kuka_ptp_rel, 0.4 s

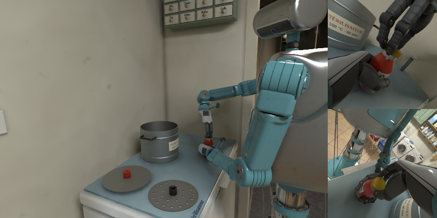R joints 71 42 -82 91 109 -73 -77, 404 -147 141, 1 -2 -100, -49 87 -2, 36, tips 14 20 124, 25 71 125, 5 70 124. L joints 12 -3 -48 72 51 -4 34, 403 -178 56, 3 -96 -28, -100 -3 0, 23, tips 15 -27 122, 20 -66 123, 4 -64 124. Torso joints 415. Base. Camera -12 837 504, 57 -80 -19, -81 -58 -4

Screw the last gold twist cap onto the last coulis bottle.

R: PTP_REL {A1 -2.21, A2 10.92, A3 -2.22, A4 18.01, A5 -24.44, A6 22.49, A7 52.57}
R: GRIP(21.3)
L: PTP_REL {A1 0.13, A2 0.03, A3 -0.14, A4 -0.16, A5 0.13, A6 0.13, A7 0.05}
L: GRIP(7.4)
